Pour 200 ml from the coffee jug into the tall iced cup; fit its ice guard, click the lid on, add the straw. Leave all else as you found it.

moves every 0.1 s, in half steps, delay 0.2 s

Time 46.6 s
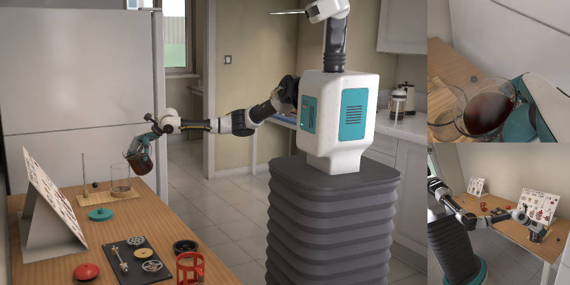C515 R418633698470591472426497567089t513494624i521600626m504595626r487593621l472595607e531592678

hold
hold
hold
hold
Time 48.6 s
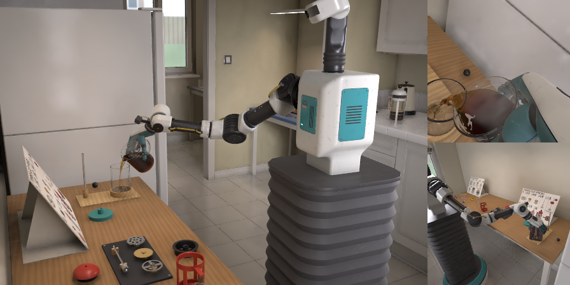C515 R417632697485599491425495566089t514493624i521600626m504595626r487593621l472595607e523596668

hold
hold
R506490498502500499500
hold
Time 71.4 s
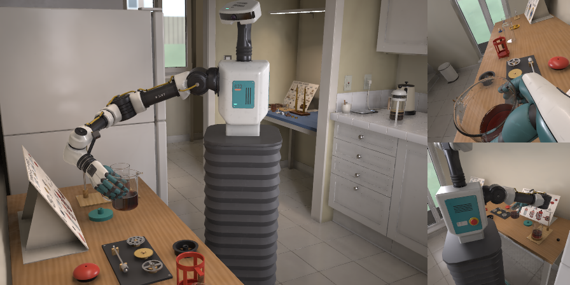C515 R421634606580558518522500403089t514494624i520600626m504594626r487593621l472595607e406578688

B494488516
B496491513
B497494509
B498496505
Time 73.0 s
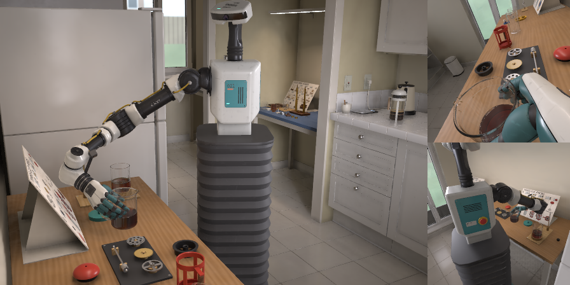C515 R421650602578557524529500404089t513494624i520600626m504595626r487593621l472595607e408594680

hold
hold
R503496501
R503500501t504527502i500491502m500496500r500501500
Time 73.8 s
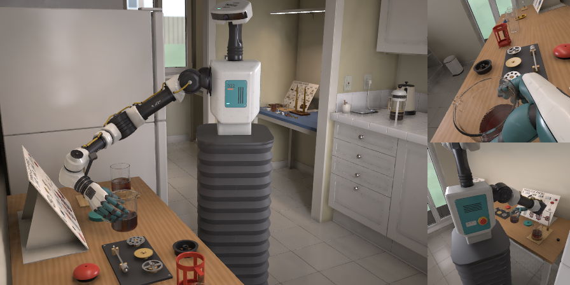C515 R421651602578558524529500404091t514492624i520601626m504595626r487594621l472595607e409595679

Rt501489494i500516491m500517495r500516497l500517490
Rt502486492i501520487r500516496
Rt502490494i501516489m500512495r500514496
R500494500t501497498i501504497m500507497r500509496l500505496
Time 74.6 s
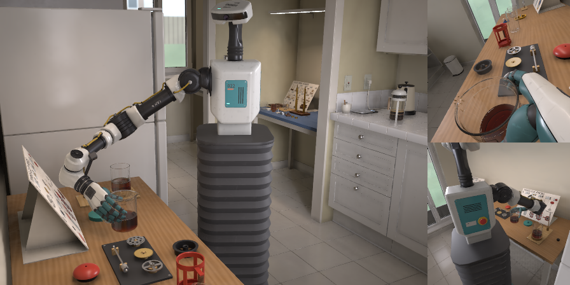C515 R420649602578558524529500404096t515477617i521619616m504617619r487617615l472614595e407593679

R480424493t500500499
R485422495t500498499
R490430496
R495444498
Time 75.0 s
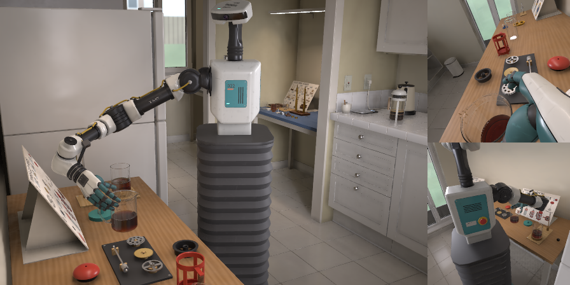C515 R415636600578558524529500404096t515477616i521618617m504618618r487619615l472615594e403583679

R499466498
hold
hold
hold
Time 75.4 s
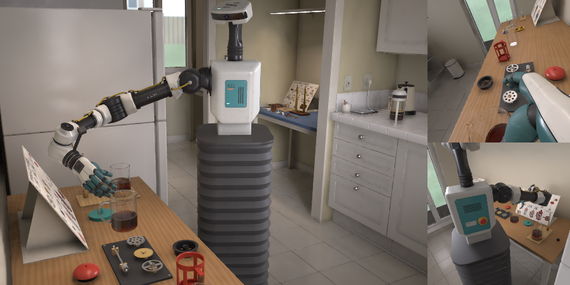C515 R413627599578558524529500404096t515476616i521617617m504618618r487619615l472615594e401578680

hold
Rt500501501i499498501m500493502r500498500
Rt500504503i497495504m500467500r500476504l500492506
Rt500508505i495491505m501437480r501439492l503461513
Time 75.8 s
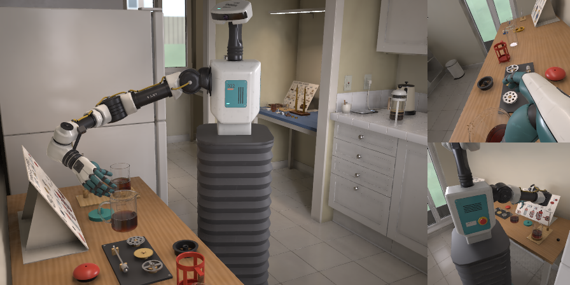C515 R413627599578558524529500404096t515476616i521617617m504618618r487619615l472615594e401578680

Rt500510505i495490505m502439459r502429464l506432494
Rr503454453l506437463
Rm501489477r502484466l503467457
Rm501498491l501494473
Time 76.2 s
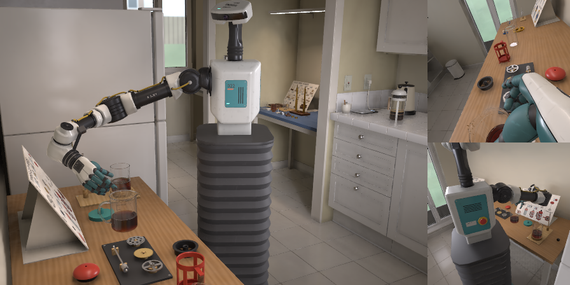C515 R413627599578558524529500404078t515485622i516608623m505549589r489547593l476556599e401578680

Rm500499495r500499494l501500493
Rr500500495l501501496
R508496499t500513502i500493502
R525500488498502505500t500518502i500488502
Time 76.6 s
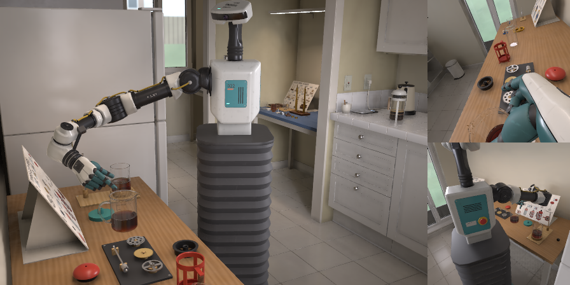C515 R413627599578558524529500404072t515488623i515606624m506544575r490540569l479538562e401578680

R548504474496502510500t500516501i500488501
R571508461496500517500t500512500i500488500
R586512451496500521500t500512500i500489500
R594514445494502522500t500515500i500488500
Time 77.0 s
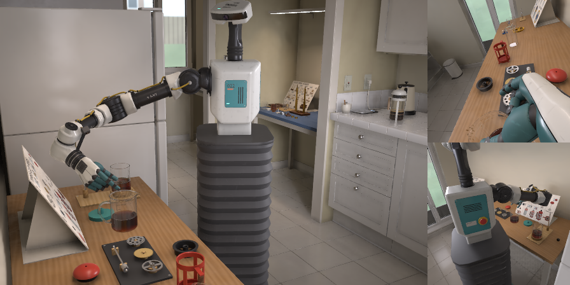C515 R419628596576562522528500404048t515505625i515592626m506543574r490540566l479539560e401580680

R595514442492502523500t500512500i500489500
R595514442492502523500t500509500i500488500
R595514442493500525500t500503500
R596514444493502525500t501506499i501492499m500500499r500500499l500500499
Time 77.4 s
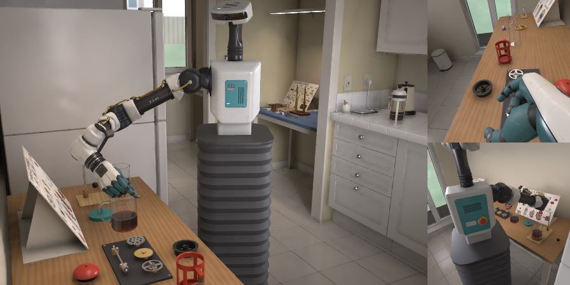C515 R437632584566573520528500404025t515521625i515578626m506543574r490540566l479539560e409594677

R595514442493502525500t500503500i500495500m500501500r500499500l500500499
R594514443493502525500t501508498i501490498m500500499r500500499
R594516443493502525500t501517495i502482495m500500497r500500497l500500497
R594520445493502525500t500504499i500496499m500500501r500501500l501500500
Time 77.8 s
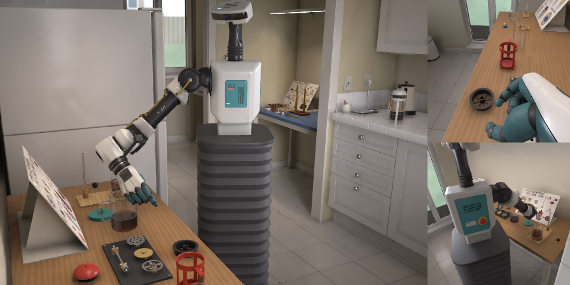C515 R456635573553583516527500404015t515526624i516568625m506544574r490540566l479539559e430614665

R590530449492500523500t499493502i499508502r500500501l500500501
R569550462494500517500i498511503r500500502
R543568478496500512500l500500501
R520566492
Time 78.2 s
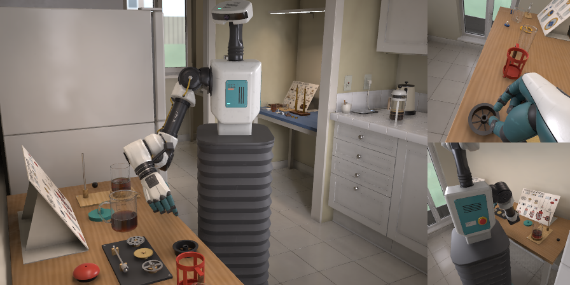C515 R473641561540591511527500404009t515530624i516565625m506544574r490540565l479539559e457623654

R506550500
R501524502
R501508502
hold
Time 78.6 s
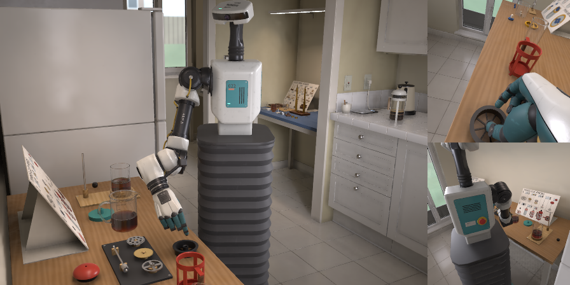C515 R477653559537592510527500404015t515526624i515567625m506544574r490540566l479539560e463625655

hold
R503500501
R503516501501500502500
R504536500
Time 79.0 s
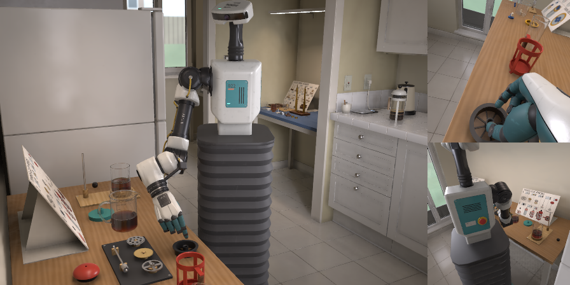C515 R477654559537592510527500404015t515526624i515567625m506544574r490540566l479539560e463625655

R504542500
R504540500
R503534501498500501500
R503528503
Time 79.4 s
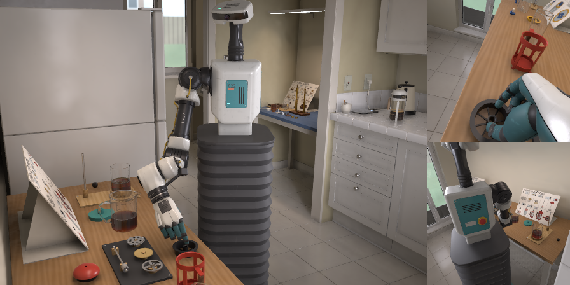C515 R477661559536593511527501404015t515526624i515567625m506544574r490540566l479539560e464625655

R501516504
R501504502
hold
Rt500507500i500495500
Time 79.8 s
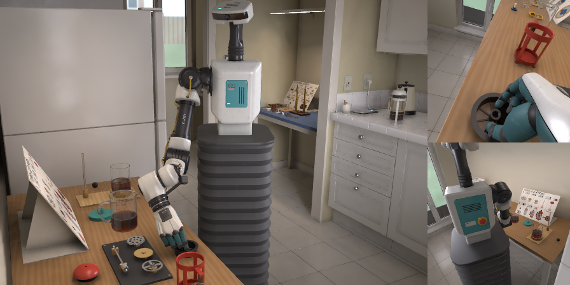C515 R477666559536593510527500404015t515526624i515567625m506544574r490540566l479539560e465626656

Rt500503500i500497500
Rt501507499i501494499m500500498r500500499l500500499
Rt501511497i502489497m500500497r500500497l500500497
Rt500504500i500496500m500500501r500500501l500500501
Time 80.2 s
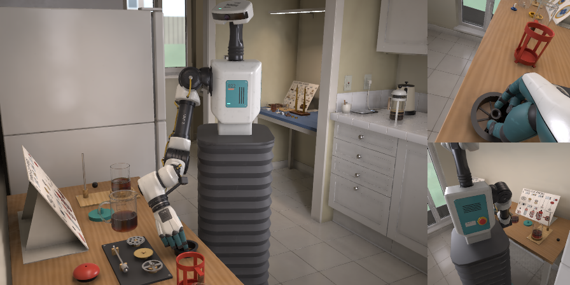C515 R477666559536593510527500404009t515530624i515564625m506544574r490540566l479539559e465626656

Rt499500500i499500500m500500502r500500501l500500501
Rt500506498i500494498m500500499r500500499l501500500
Rt501513496i502488496m500500497r500500497l501500497
Rt501513496i502487496m500500497r500500497
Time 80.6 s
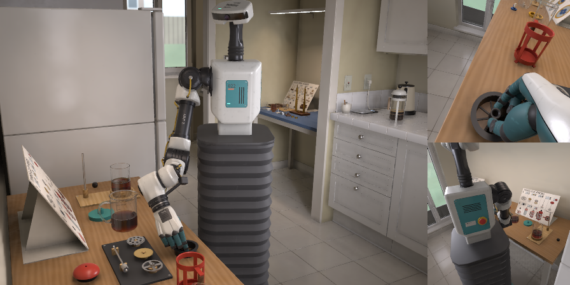C515 R477666559536593510527500404006t515532624i515562625m506543574r490540566l479539559e465626656

Rt501514496i502487496m500500497r500500497l501500497
Rm500500497r500500497
Rm500500497r500500497l500500498
Ri502487495m500500497r500500497l500500498
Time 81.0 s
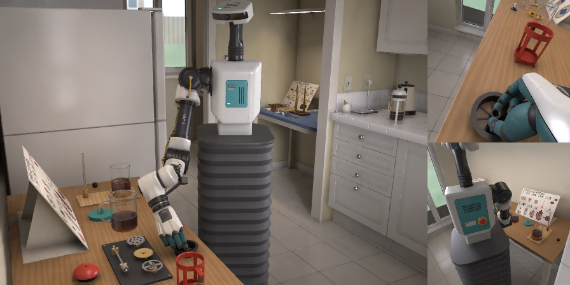C515 R477666559536593510527500404003t515534624i516560625m506544570r490540562l479539556e465626656

hold
Rm500500497r500501498l500501498
hold
Rm500500497r499501498
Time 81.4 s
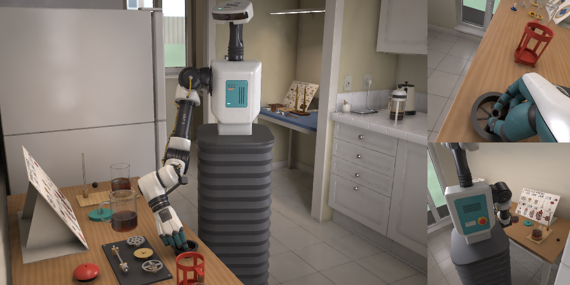C515 R477666559536593510527500404003t515534624i516560625m506544567r491540559l479539553e465626656

hold
R501496502m500501498r499501499l500501499
hold
hold
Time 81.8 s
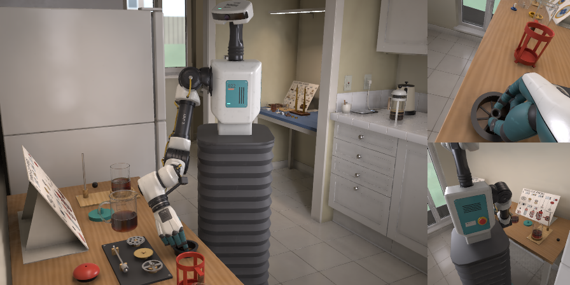C515 R477666559536593510527500404004t515534624i516560625m507544563r490541557l479540552e465626656

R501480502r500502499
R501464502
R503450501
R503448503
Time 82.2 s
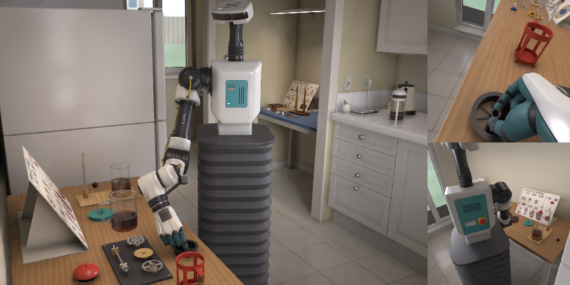C515 R477664559536593510527500404004t515534624i516560625m507545563r490542556l478541551e464625656

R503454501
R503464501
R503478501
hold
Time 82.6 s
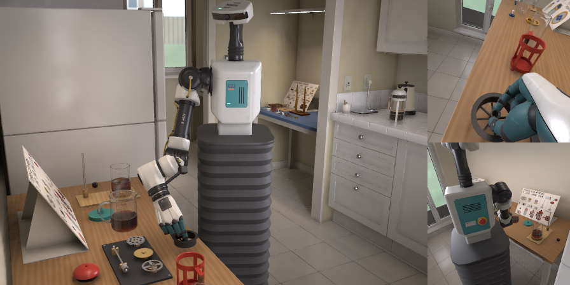C515 R477655559536593510527500404004t515534624i516560624m507545563r490543556l478541551e464625655

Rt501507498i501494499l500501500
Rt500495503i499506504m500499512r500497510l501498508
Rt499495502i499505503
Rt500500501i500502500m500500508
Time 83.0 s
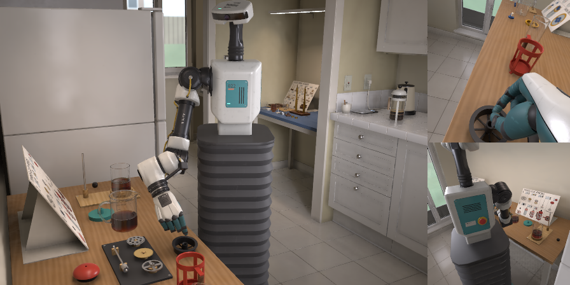C515 R477654559536593510527500404000t516542622i517553623m507545563r490543556l478542551e463625654

Rt500498500i500501500m500500502l500500502
Rt500491500i499508500
Rt500487500i499512501
hold
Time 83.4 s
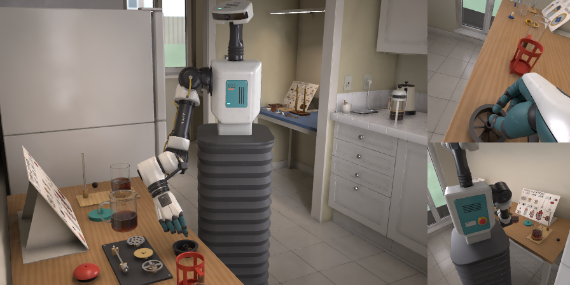C515 R477654559536593510527500404000t515538624i516557625m507544574r490540566l479539559e463625654

hold
hold
hold
R501502502
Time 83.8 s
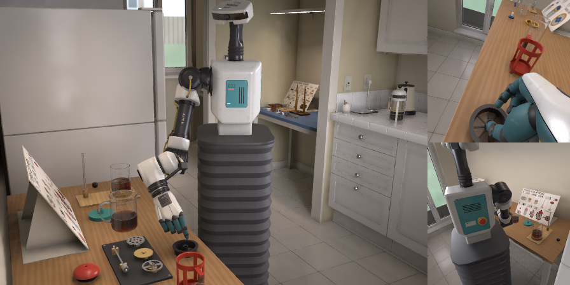C515 R477654559536593510527500404015t515526624i516568625m507543574r490540566l479539559e463625654

R501520502
R501538504
R503544503
R503538501
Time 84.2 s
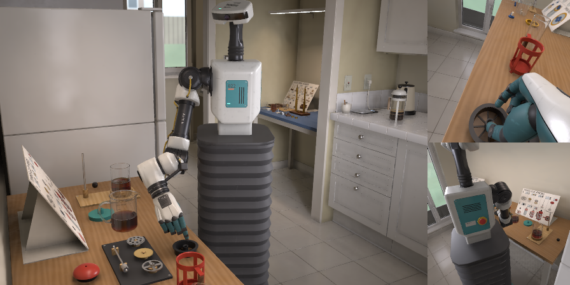C515 R477657559536593510527500404015t515526624i516568625m507543574r490540566l479539559e464625655

R503534501
R501528502
hold
R501502502
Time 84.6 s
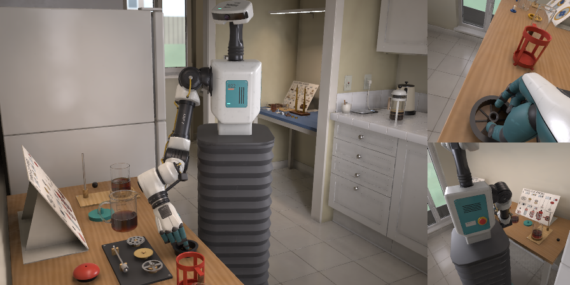C515 R477665559536593510527500404015t515526624i516568625m507543574r490540566l479539559e465626656

Ri499500500
Rt499510500i500490500
Rt500505500i500495499
R503498501t501511498i502489497m500500497r500500497l500500497
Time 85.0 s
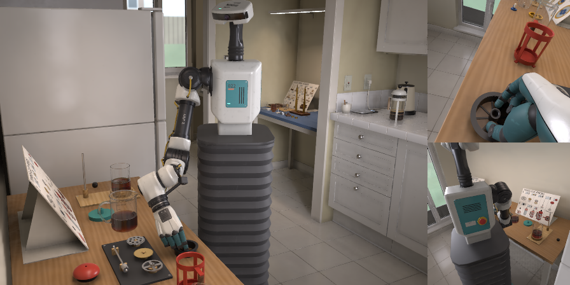C515 R477666559536593510527500404014t515527624i515567625m507543574r490540566l479539559e465626656

Rt501513496i502488496
Rt501507498i501493498m500500497r500500497l501500497
Rt500505499i500496499m500500497r500500497l501501498
Rm500500497l501501498
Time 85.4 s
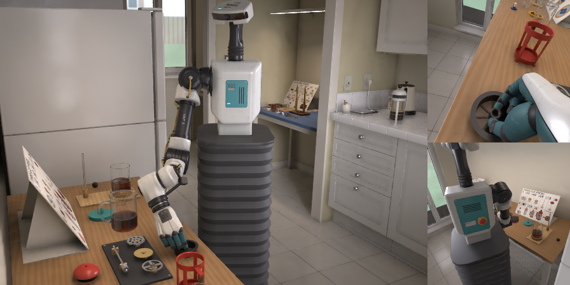C515 R477667559536593510527500404004t515533624i516560625m507544571r490540563l479539557e465626656

Rm500500497r500500497l500500498
Ri501495499m500500497r500501497l500500498
R503492501
R503478501m500501498l500501499
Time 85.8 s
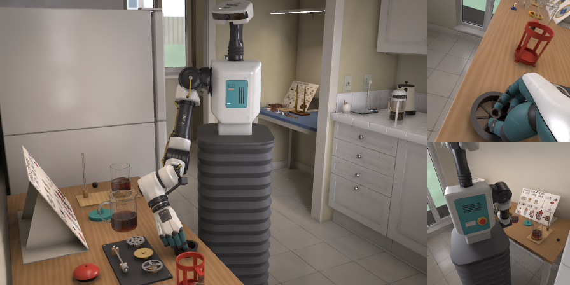C515 R477667559536593510527500404005t515533624i516561625m507544568r490540560l479540554e465626656

R501462502
R501452502t501506499i500494499m500501499r500501499l500501499
R501450502
R503454501
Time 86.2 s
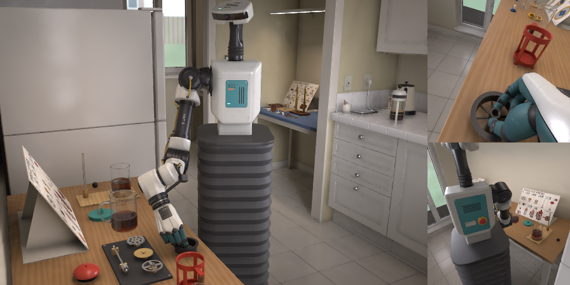C515 R477662559536593510527500404005t515533624i516561625m507545565r490541558l478541553e464625656

R503464501t501507498i501493498r500501500
R503478501
hold
hold
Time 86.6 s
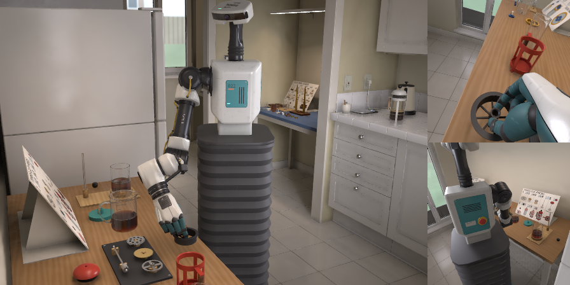C515 R477654559536593510527500404005t515533624i515561626m507545565r490542557l478541552e463625655

R499496503
R483486505501502497500
R462472507500504496500
R436460508501508493500
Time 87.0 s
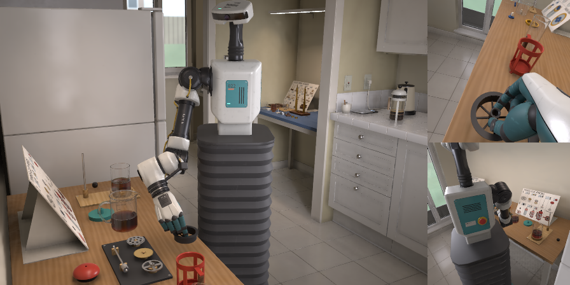C515 R477654559536593510527500404005t515533624i515561626m507545565r490542558l478541552e462625655

R420452510502512488500
R410446512502512488500
R408444513502512488500
R410444512501512487500
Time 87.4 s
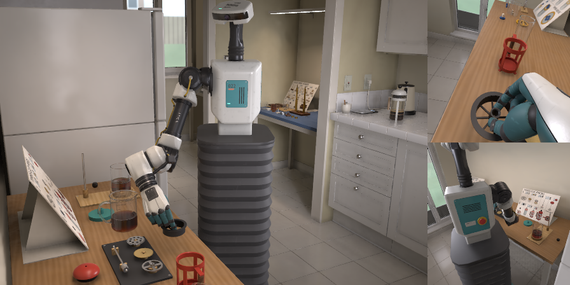C515 R463646561542590509520500402005t515533624i515561626m507545565r490542558l478541552e445620658

R410444512501514487500
R408444513502514488500
R410444512502514488500
R416448512502512488500
